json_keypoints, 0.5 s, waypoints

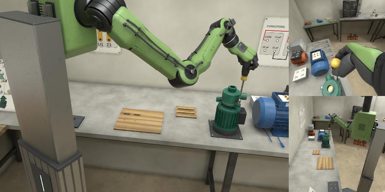R 602 -497 384, 57 0 -82, -14 -99 -9, 26, tips 15 26 124, 24 66 125, 6 67 124, -10 43 56. Base. Camera -530 -760 767, 72 52 -46, 60 -80 2
{"arm": {"points": [533.2, -497.2, 482.3, 604.8, -474.7, 385.9, 598.6, -519.8, 381.6], "thumb": [14.5, 25.7, 124.4], "index": [24.2, 65.6, 125.5], "middle": [5.6, 67.1, 124.4], "ring": [-9.8, 42.6, 55.7]}, "base": [0.0, 0.0, 0.000]}

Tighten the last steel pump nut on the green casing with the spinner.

{"arm": {"points": [528.9, -494.2, 476.2, 606.1, -480.3, 384.1, 601.8, -511.0, 381.1], "thumb": [17.6, 46.4, 118.5], "index": [22.9, 56.9, 122.6], "middle": [5.5, 58.9, 122.3], "ring": [-9.8, 42.2, 55.7]}}
